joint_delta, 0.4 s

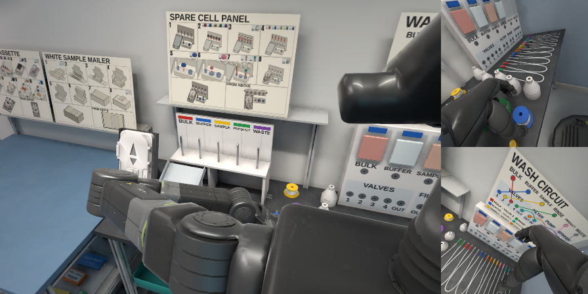R joints 109 44 -58 97 -101 110 -132, 449 -228 1345, 0 0 -100, 100 0 0, 96, tips 15 -12 123, 21 106 124, 4 106 125, -13 107 122, -28 104 102. L joints 61 63 -93 121 68 -26 21, 335 118 891, -17 -31 -93, -72 69 -9, 72, tips 15 -3 125, 24 -90 126, 6 -91 125, -10 -41 66, -21 -39 59. Torso joints 363. Base. Camera -209 125 1567, 80 28 -53, 32 -95 -2

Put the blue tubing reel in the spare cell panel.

L471483492468482528490491t500496500i500504500m500506500r500500500l500500500 B500500500
